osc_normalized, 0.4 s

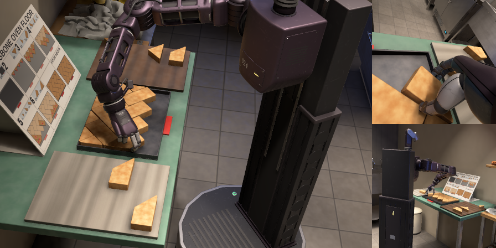R 460 -89 837, -8 -13 -99, -20 97 -12, 51, tips 12 6 104, 20 70 105, 5 70 106, -8 36 47, -18 35 43. Base. Camera 889 937 1876, -39 -65 -65, -89 45 8

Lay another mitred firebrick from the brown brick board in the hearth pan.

[-0.004, 0.002, 0.002, -0.001, 0.005, 0.001, -0.54, -0.001, -0.052, 0.001, 0.000, 0.042, 0.001, 0.001, 0.045, 0.002, 0.000, -0.007, 0.024, -0.002, -0.004, 0.015, 0.000, 0.000, 0.000]
